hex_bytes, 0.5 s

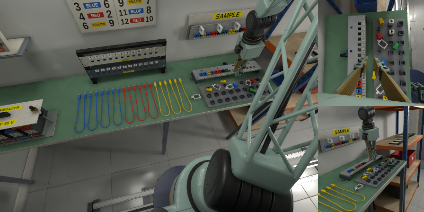R 501 635 681, 20 97 11, 7 10 -99, 24. Base. Camera 1579, 0 84 55, 100 0 0

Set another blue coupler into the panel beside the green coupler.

7F2A8F8F075690569FDCD800800800
